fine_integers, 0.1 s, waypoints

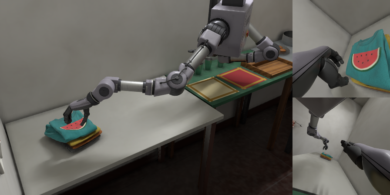R 167 -25 966, 30 70 -65, 47 49 74, 29, tips 55 104 74, 30 143 97, 5 154 102, -20 144 98, -44 122 85. L 500 804 957, 13 32 -94, -94 -27 -22, 42, tips 15 -19 124, 23 -77 125, 5 -75 125, -13 -75 122, -34 -77 109. Base. Camera -251 1569 1703, 38 -76 -52, -90 -44 -2
16660,-2476,96571,8851,26478,12850,2935,5526,10387,7403,3024,14276,9743,500,15368,10219,-2007,14444,9792,-4426,12199,8535,50017,80384,95665,-22560,16475,1229,4232,1527,-1860,12388,2317,-7666,12537,500,-7518,12527,-1332,-7547,12161,-3428,-7669,10950,0,0,0

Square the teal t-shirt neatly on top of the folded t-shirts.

16648,-2522,96647,8855,26476,12845,2905,5527,10384,7405,3034,14265,9773,500,15338,10239,-2014,14398,9878,-4427,12195,8540,49753,80923,94865,-21700,16790,780,3811,1527,-2260,12388,2319,-7294,12464,500,-7458,12547,-1366,-7522,12158,-3428,-7568,10950,73,1,6
